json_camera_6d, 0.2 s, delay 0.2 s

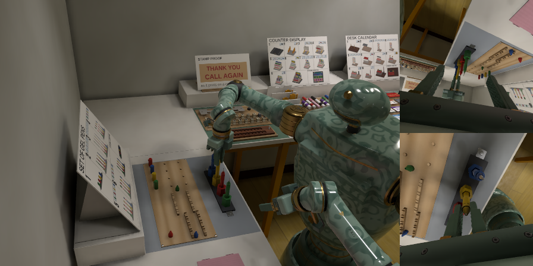R 74 110 1307, -4 85 53, 63 -39 67, 16. L 229 214 1015, -37 26 89, -88 22 -43, 80. Base. Camera 901, 5 -85 -53
{"right": {"position": [0.074, 0.110, 1.307], "rotation": [-0.775, -0.362, 0.517, 0.630, -0.386, 0.674], "gripper": 0.016}, "left": {"position": [0.229, 0.214, 1.015], "rotation": [0.306, 0.941, -0.143, -0.875, 0.219, -0.431], "gripper": 0.080}, "base": [0.000, 0.000, 0.000]}

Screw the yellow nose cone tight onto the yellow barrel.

{"right": {"position": [0.074, 0.110, 1.308], "rotation": [0.086, -0.522, 0.849, 0.995, 0.084, -0.049], "gripper": 0.012}, "left": {"position": [0.229, 0.214, 1.015], "rotation": [0.306, 0.941, -0.143, -0.875, 0.219, -0.431], "gripper": 0.080}, "base": [0.000, 0.000, 0.000]}
